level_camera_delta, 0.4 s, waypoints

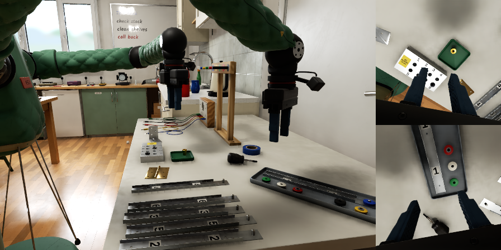R 239 167 595, 2 100 -2, -66 0 -75, 60. L -46 120 801, 0 100 0, 54 0 -84, 34. Camera 294, 0 23 97, 100 1 0

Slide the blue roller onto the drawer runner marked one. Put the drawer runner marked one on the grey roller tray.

R500480501500500500500 L500501499
